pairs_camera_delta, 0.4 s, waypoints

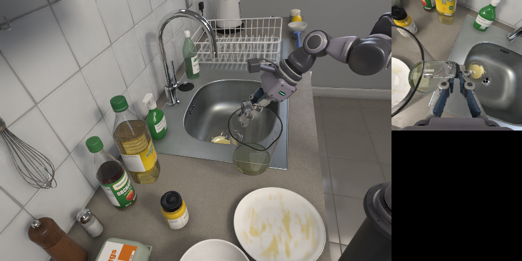R 131 -44 658, -54 59 60, -7 -74 67, 9. Camera 1479, -12 -75 -65

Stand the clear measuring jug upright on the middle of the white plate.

position x=+12 y=+99 z=-72 rotation rx=-9.7 ry=-5.7 rz=-6.0 grip=-8
